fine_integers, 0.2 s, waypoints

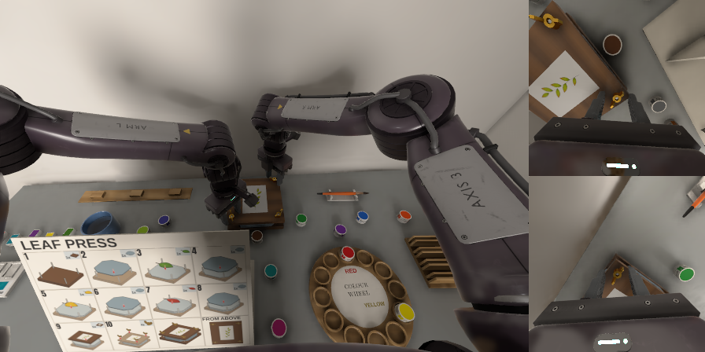R 609 -67 72, 3 -3 -100, -75 -66 0, 42. L 465 77 72, 0 0 -100, -73 68 0, 42. Base. Camera 137 -4 601, 67 -4 -74, -6 -100 0
60906,-6728,7211,28498,-12847,608,4193,46546,7664,7164,12558,-28765,-20,4189,0,0,0

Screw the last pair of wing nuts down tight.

60800,-6869,7187,31374,1579,2255,4193,46522,7547,7159,24457,-19667,-73,4189,-3,0,2
